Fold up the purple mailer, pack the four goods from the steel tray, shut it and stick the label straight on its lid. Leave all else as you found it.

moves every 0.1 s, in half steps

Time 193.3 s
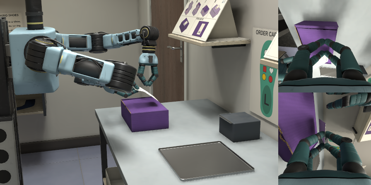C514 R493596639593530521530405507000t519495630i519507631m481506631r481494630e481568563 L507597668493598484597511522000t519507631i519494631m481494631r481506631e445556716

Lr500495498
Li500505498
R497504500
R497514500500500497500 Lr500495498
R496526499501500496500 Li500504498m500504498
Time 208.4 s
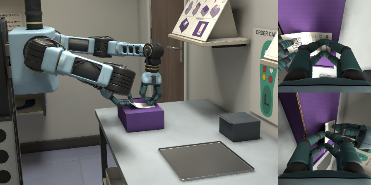C514 R487609638578560517558420514000t518495631i519507631m481506631r481494631e480570562 L509612642490599498597510521000t519505629i519495630m481495630r481504629e454558693

Li500535474m500535474
hold
hold
Rt500503499i500494498m500493497r500505498
Rt499500500i500499500m500501500r500501500
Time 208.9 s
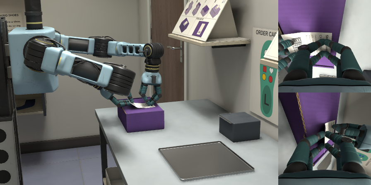C514 R487609638578560517558420514000t518495631i519507631m481506631r481494631e480570562 L509612642490599498597510521000t519505629i519495630m481495630r481504629e454558693

Rt500498500i500502500m500502500r500498500
Rt500496500i500504500m500504500r500496500
Rt500490500i500510500m500509500r500490500
Rt500489500i500507500r500489500
Rt500490500r500490500
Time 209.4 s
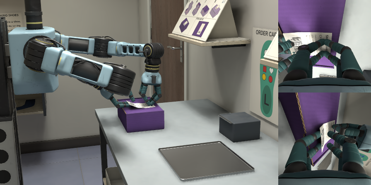C514 R487609638578560517558420514015t518484631i519515631m481515631r481484631e480570562 L509612642490599498597510521000t519505629i519495630m481495630r481504629e454558693

Rt500494500r500493500
hold
Rt500499499i500499499m500498499r500499499
Rt500505498i500493497m500491497r500508497
Rt500511497i500485495m500484494r500516495
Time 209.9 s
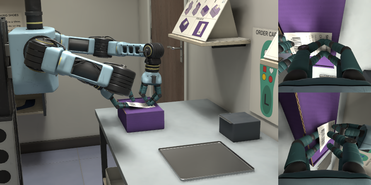C514 R488609638578560517558420514013t518483630i519512629m481511630r481484630e480570562 L509612642490599498597510521000t519505629i519495630m481495630r481504629e454558693

Rt500516495i500479491m500478490r500523491
Rt500512495i500483491m500483491 L494516500
R497502500500500503500t500502499i500496498m500495497r500506498
R497498500497500514500t500498501i500501501m500499500r500501500
R497496500495502526500t500496502i500504502m500502501r500497501
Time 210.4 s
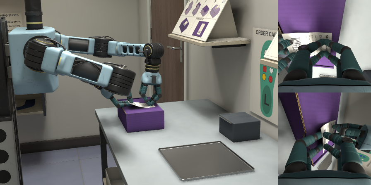C514 R488609638576563517561422514000t518489629i519504627m481505628r481491628e480570562 L509612642490599498597510521000t519505629i519495630m481494630r481504629e454558693

R499492499493502535500t500495502i500506502m500504501r500496502e503486486
R497492500492502540500t500495501i500507502m500504501r500495501
R493492499i500506502m500505502r500495501
R487494499497500517500m500505502
R499502499500500497500t500498501i500504502r500496501 L494502500
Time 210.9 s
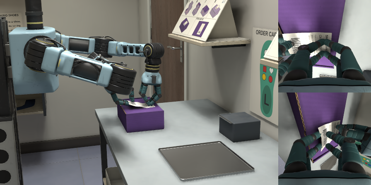C514 R488608638563577513575436516010t518485630i519512630m481511630r481486630e480568560 L509612642490599498597511521000t519504629i519495630m481494630r481503629e454558693

Ri500503501m500503501
hold
hold
Rt500501500i500499500m500499500r500501500 L496502501
Rm500499500
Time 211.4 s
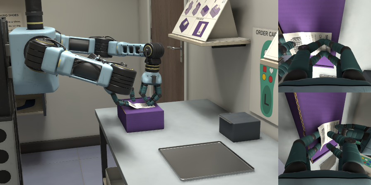C514 R488608638565575514573433516014t518483631i519514631m481512630r481484631e480569560 L509612642490599498597511521000t519504629i519495630m481494630r481504629e454558693

Ri500498500 Li500536473r500467476
Ri500499500 L496508501t500483490i500530479m500530480r500473482
L494514500t500489494i500521487m500521487r500482489
R499502501499500510500 L494516500t500495498i500512494m500512494r500491495
R500502503496500521500 Lt500501501i500503499m500503499r500500499
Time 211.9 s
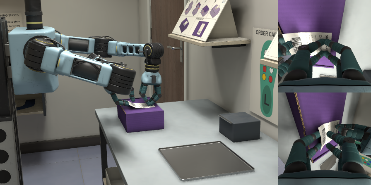C514 R488608638564576513574435516012t518484631i519512631m481511630r481484631e480569560 L509612642490599498597510521000t519505629i519495630m481494631r481504629e454558693

R503504503495502531500 L496516501t500493497i500515492m500515492r500488494
R503504503495502534500 Lt500484491i500528481m500528481r500475483
R500504503495502531500 Lt500478486i500535473m500535473r500468476
R496504501496500524500 Lr500468476
R492504500497500520500i500504501m500505501r500499500 Lt500479487
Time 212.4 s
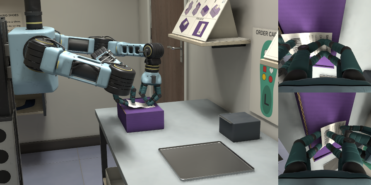C514 R488609638547588510586452518012t518484631i519512631m481512630r481485631e480569559 L509612642490599498597511521000t519504628i519495630m481494630r481504629e454558693

R487504499497500517500 Lm500535474
R486502497497500514500 Lt500479487i500535473
R483502497497500511500r500496501 Lt500478487r500468476
R486500497497500509500r500499501
R486502497497500509500
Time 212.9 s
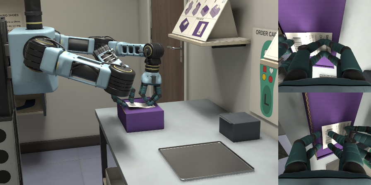C514 R485609637539592508590460519016t518484631i519516631m481516631r481484631e480569559 L509612642490599498597511521000t519504628i519495630m481494630r481504629e454558693

Li500536474r500468477
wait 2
Lt500478487r500468476
Li500536473
hold
R497496497500498500500t500496500i500504500m500503500r500497500 Lt500480489i500534476m500533477r500470479
R493484490501496499500 L492514503500500497500t500489495i500521488m500521488r500482490
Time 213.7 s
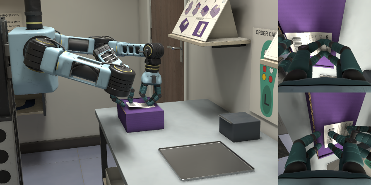C514 R484609637537593508590462519020t518482631i519518631m481517631r481483632e480570559 L509612642490599498597510521000t519504629i519495630m481494630r481504629e454558693

R489472483500492497500t500494500i500506500m500506500r500494500e504482479 L489514503500500494500t500503501i500501498m500501498r500501500
R487466476501490496500m500505500 L486514503500500494500t500509502i500492501m500493501r500510502
R493466465500488494500t500494500i500506500m500507500r500493500 L484514502500500494500t500511502i500490501m500491501r500512502
R507470445500488494500 L484514502500500494500t500511503r500512503
R519474429500488494500t500494500i500507500m500507500r500493500 L484514502500500494500t500514503i500490501m500491501r500514503
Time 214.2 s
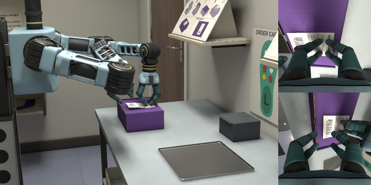C514 R483602630540591512587459526035t518474631i519525632m481525631r481475632e480566553 L507612642494600499598506521008t518510629i519486631m481486631r481510629e453559696

R529478419501488496500r500495499 L486514500501500496500t500514503r500515503
R535480416503488494500t500494500i500507499m500507500r500493499 L487516502501500496500t500517503i500491500m500492500r500517503
R536480415501488496500 L487516502t500517503i500492500m500493500r500517503
R533482420500490494500t500493500i500507500m500507500r500493500 L490516502t500519502i500490500m500490500r500519502
R526482433i500505500 L490516502500500500500t500518502i500491500r500519502
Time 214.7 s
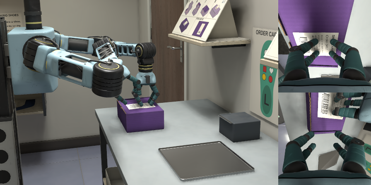C514 R490597613542589517583455532052t518465631i519534631m481534631r481466631e473562531 L505612641498600499598502521032t518523630i519475631m481476631r481522630e453559698

R519484449500496497500t500493500i500507500m500507500r500493500 L492518503t500519501i500491500m500490500r500520501
R514486460 L492518503i500493500r500517501
R508488469t500494500i500507500m500507500r500493500 L490518502t500516501i500495500m500491499r500518500
R507488473 L490518502t500510501i500499500m500496500r500511501
R505488474t500494500i500507500m500507500r500493500 L490518502t500509501
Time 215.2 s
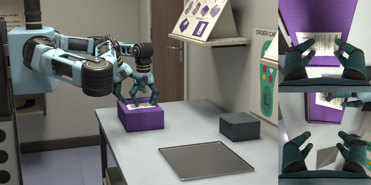C514 R493594605542589517583454533069t518457631i519542631m481542631r481458631e467559521 L503612641499600500598501521050t519534630i519468631m481466631r481535630e452559699

R505488474 L490518502t500499501i500503500m500503500r500497501
R507488473t500493500i500507500m500507500r500493500 L490518502
R505488474 L487518502i500501500m500501500r500497500
R504488473t500494500i500507500m500507500r500493500 L483518500t500502500i500495500m500496500r500501500
R504488473 L482518499t500503500i500493500m500495500r500502500
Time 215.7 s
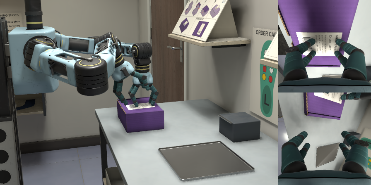C514 R494591600542589517583455533086t518448631i519551631m481551631r481449631e463557516 L502612641500600500598500521052t519536630i519468631m481467631r481537630e452559700

R504486473t500494500i500507500m500507500r500493500 L483516500t500505501i500491501m500493501r500504501
R503488475 L483516500t500504501i500494500r500503501
R504488473t500493500i500507500m500507500r500493500 L483516500t500506501i500493500m500494500r500504501
R504488473 L483516500r500503501
R503490477r500497500 L486516500t500506501i500494500m500494500r500504501
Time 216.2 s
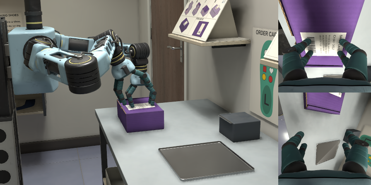C514 R495589594542589517583454533104t518440631i519560631m481560631r481440631e457554511 L500612640500600500598500521071t519545631i519458631m481459631r481546631e452560701

R503494486 L486516500i500496500
L486516500t500506500i500495500m500494500r500504500
R501500499 L486516500
L487516502t500506500i500495500m500495500r500504500
L487516502i500496500m500496500
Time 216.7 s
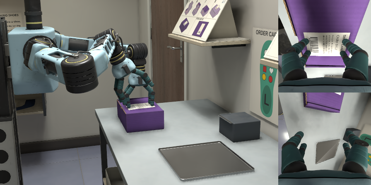C514 R496588593542589517583455533105t518439631i519561631m481561631r481440631e456553509 L497612640500600500598500521085t519553631i519452631m481452631r481553631e451560702

L487516502t500506500i500494500m500495500r500503501
L487514502m500496500
L489514500i500497500
Li500500499m500499500r500499501
Lt500494502i500507501m500506501r500491502
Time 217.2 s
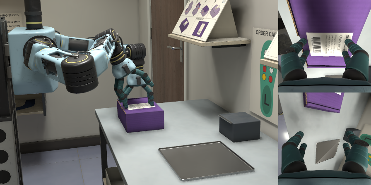C514 R496588593542589517583455533105t518439631i519561631m481561631r481440631e456553509 L496612639500600500598500521094t519558630i519448631m481448631r481559631e451560702

Lt500487502i500514501m500514501r500482502
Lt500482502i500521501m500522500r500474502
Li500516500m500517500
Lt500489501i500504500m500504500r500483501
R496500501 Lt500495500i500494500m500493500r500492500
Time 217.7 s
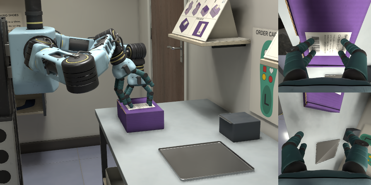C514 R496588593542589517583455533105t518439631i519561631m481561631r481440631e456553509 L497612639501600500598499521067t519548632i519466632m481466632r481547632e451560703

R496500501 Lt500499500i500489500m500489500r500497500
R494498503 Lt500500501i500489500m500489500r500499501
Lt500500501i500491500m500491500r500500501
R497500503 Lt500500501i500494499m500493499
Li500495499m500495499r500500501
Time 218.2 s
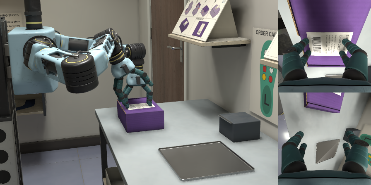C514 R495587593542589517583454533105t518439631i519561631m481561631r481440631e456553509 L496612639500600500598500521083t519552631i519452632m481452632r481551631e451560702

Lt500499500
Lt499500500i500497500m500497500r500501500
L497514503m500498500
L497494503
L496470507t500500501i500499500m500499500
L495450534494500506500t500501500i500498500m500498500r500501500
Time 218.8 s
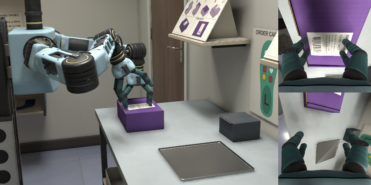C514 R496588593542589517583455533105t518439631i519561631m481561631r481440631e456553510 L496611639499600500598501521087t518552631i519449632m481449632r481552631e451560702

L486436565492500503500t500503500i500496500m500496500r500504500
L483434592489500500500t500507500i500492500m500492500r500507500
L483438606487500499500i500494500
L484440610487498499500t500507499i500492499m500492499r500508499
L484440610489498500500t500505499i500494499m500494499r500507499
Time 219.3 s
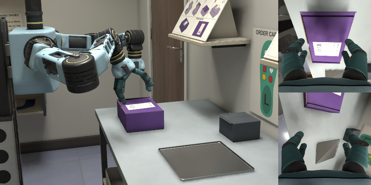C514 R495588593542589517583455533105t518439631i519561631m481561631r481440631e456553509 L494598655499600492598503521103t518560631i519441632m481441632r481559631e444556718

L484440610490500499500t500506500i500493500m500493500r500507500
L483440606490500499500i500495500m500495500
L487456579493500499500
hold
L495492517
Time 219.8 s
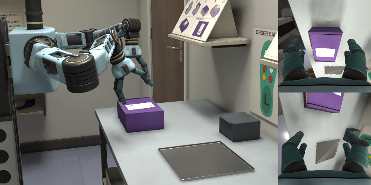C514 R495588593542589517583455533105t518439631i519561631m481561631r481440631e456553509 L491588673500599486598503521112t518566631i519434631m481434631r481566631e433553730

L497500503500500500500
hold
hold
hold
hold
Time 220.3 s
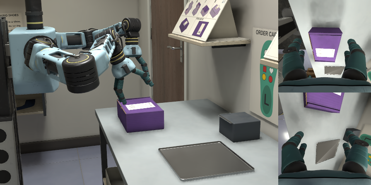C514 R495588593542589517583455533105t518439631i519561631m481561631r481440631e456553509 L491588674500599486598503521112t518566631i519434631m481434631r481566631e433553730

hold
hold
hold
hold
hold
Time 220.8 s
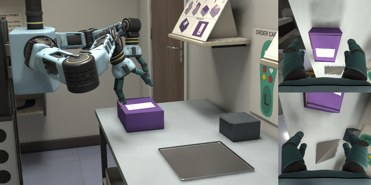C514 R495588593542589517583455533105t518439631i519561631m481561631r481440631e456553509 L491588674500599486598503521112t518566631i519434631m481434631r481566631e433553730

done
